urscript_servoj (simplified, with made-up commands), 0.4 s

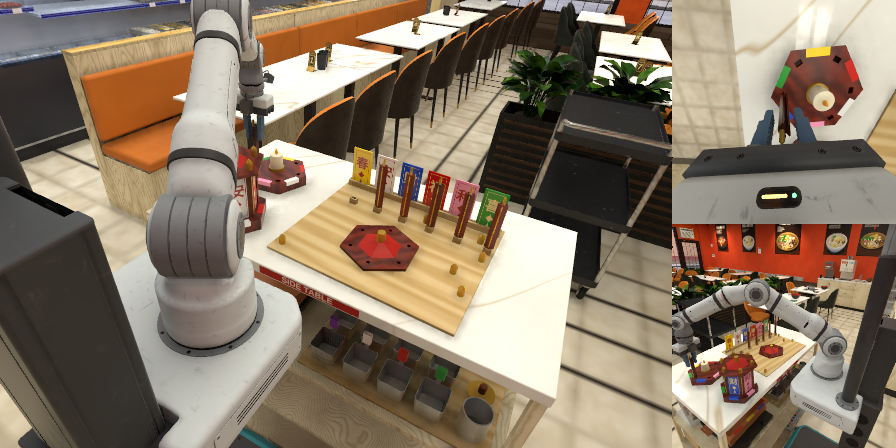R joints -32 52 66 0 62 24, 642 361 1030, 0 0 -100, 14 -99 0, 28. Torso joints 606. Base. Camera -255 -366 1528, 73 36 -58, 48 -88 6
servoj([-0.5574, 0.9093, 1.1452, -0.0054, 1.0848, 0.4151])
rq_move(189)
set_torso([0.606])
set_base([0.000, 0.000, 0.0000])

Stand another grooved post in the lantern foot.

servoj([-0.5563, 0.8547, 1.1128, -0.0051, 1.1708, 0.4134])
